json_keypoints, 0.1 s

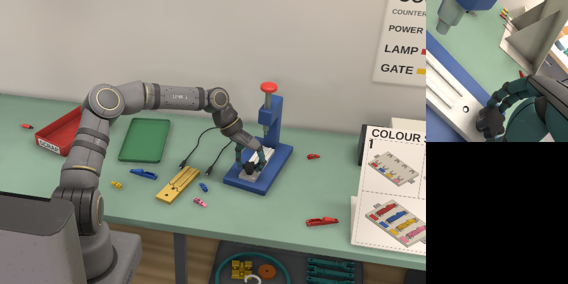R 476 -325 63, 0 0 -100, -25 -97 0, 34, tips 0 16 102, 23 60 105, 4 66 106. Base. Camera -762 -463 1010, 80 16 -58, 20 -98 1
{"arm": {"points": [475.7, -324.7, 182.9, 482.6, -298.5, 62.9, 469.1, -351.3, 62.9], "thumb": [0.1, 15.9, 102.2], "index": [22.7, 59.6, 105.1], "middle": [3.7, 66.4, 105.5]}, "base": [0.0, 0.0, 0.000]}

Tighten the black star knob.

{"arm": {"points": [472.1, -323.4, 194.6, 482.7, -281.4, 74.7, 461.0, -365.0, 74.6], "thumb": [15.1, 0.9, 104.1], "index": [16.7, 82.6, 103.1], "middle": [3.7, 77.4, 104.5]}}
